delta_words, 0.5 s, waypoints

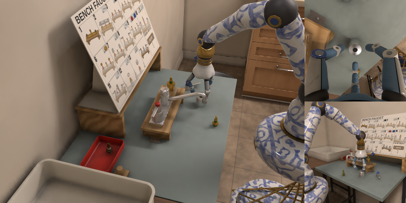R 199 801 1095, 0 100 -1, 95 0 -31, 59, tips 0 -38 147, 33 18 146, -32 19 146. Base. Camera 871, -1 61 79, 100 2 0

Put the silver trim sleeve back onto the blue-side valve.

R left 1 down 34 away 2 tipaway 0 open 1t500500500i500500500m500500500 B500500500
